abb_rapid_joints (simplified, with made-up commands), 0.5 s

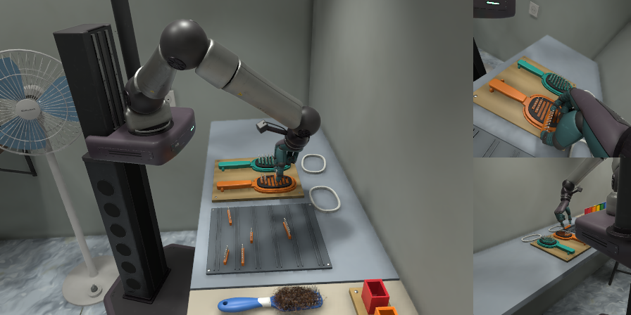R joints 39 59 47 94 -14 62 -95, 451 19 72, -18 -14 -97, -29 95 -9, 28, tips 15 17 125, 15 75 126, 6 43 72, -10 40 64, -22 39 58. Torso joints 687. Base. Camera 604 -876 647, -26 83 -49, 96 27 -6
MoveAbsJ [39.5,58.7,47.4,94.2,-13.8,61.8,-95.2], v10, fine, tool0;
g_MoveTo 27.5;
Set_thumb [15.1,16.9,124.8];
Set_index [15.1,75.5,125.7];
Set_middle [5.9,43.4,72.2];
Set_ring [-9.8,40.0,64.2];
Set_little [-21.7,39.3,58.0];
Set_torso [687.4];
Set_base [0.0,0.0,0.0];

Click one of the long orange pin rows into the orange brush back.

MoveAbsJ [36.3,59.2,45.5,98.8,-14.1,56.6,-90.6], v100, fine, tool0;
g_MoveTo 24.4;
Set_thumb [15.1,18.2,124.6];
Set_index [15.2,73.1,125.5];
Set_middle [5.9,43.4,72.8];
Set_ring [-9.9,40.1,64.6];
Set_little [-21.4,39.3,57.9];
Set_base [0.0,0.1,0.0];
